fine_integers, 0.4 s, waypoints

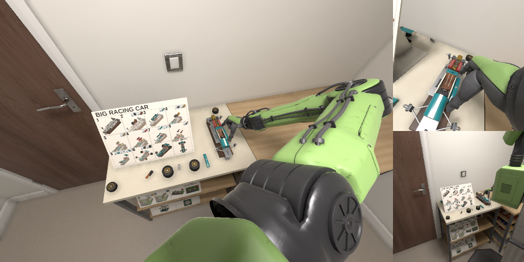R 393 -477 78, 12 27 -96, 91 -41 0, 63, tips 15 -7 125, 15 99 126, 6 43 74, -10 40 66. Base. Head -38 52. Camera 109 -47 709, 49 -38 -79, -61 -79 0
39340,-47724,7823,-24796,-16108,-3714,6327,1537,-705,12459,1484,9912,12576,617,4332,7390,-980,4007,6589,0,0,0,-6619,9086

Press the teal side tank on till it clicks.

39528,-47881,7806,-24979,-16117,-3831,4719,1492,587,12432,1484,9012,12576,620,4346,7346,-983,3991,6516,0,0,-4,-6615,9086
